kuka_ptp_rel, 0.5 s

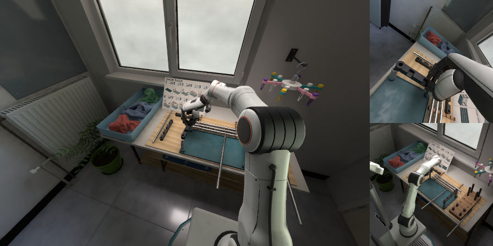R joints -19 29 83 21 70 -106, 618 331 167, 1 1 -100, 6 100 1, 19, tips 22 45 177, 34 86 178, 9 86 178, -14 60 79, -31 59 72. Torso joints 458. Base. Camera 21 182 731, 70 21 -68, 29 -96 0

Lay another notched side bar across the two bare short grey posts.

PTP_REL {A1 -0.72, A2 1.27, A3 0.71, A4 1.11, A5 -0.01, A6 -3.53}
GRIP(4.7)
